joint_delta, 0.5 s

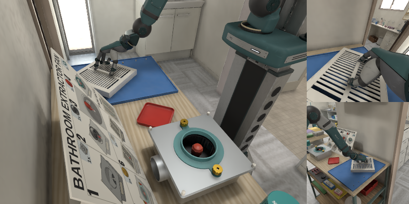R joints 21 50 103 -20 45, 669 -191 54, 41 30 -86, 58 -82 0, 40, tips 15 12 124, 15 91 126, 6 44 69. Torso joints 713. Base. Camera 837 544 496, -38 -67 -64, -89 45 5

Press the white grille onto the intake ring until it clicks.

R487357627512499485t501518498i501482500m500501494
